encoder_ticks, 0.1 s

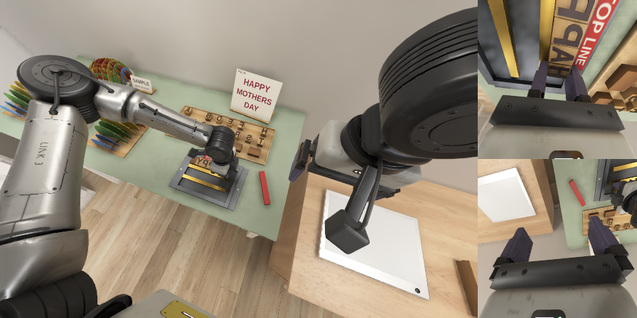R joints 117 31 -85 120 120 -94 91, 360 -80 318, 0 0 -100, 0 100 0, 94. L joints 102 37 -121 120 87 -65 -9, 428 155 31, 0 0 -100, 100 1 0, 31. Torso joints 296. Camera 220 23 567, 44 17 -88, 36 -93 0
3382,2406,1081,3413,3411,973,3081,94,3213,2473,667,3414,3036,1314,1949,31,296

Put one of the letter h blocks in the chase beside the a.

3382,2406,1081,3413,3411,973,3081,94,3212,2477,666,3414,3034,1314,1951,46,296
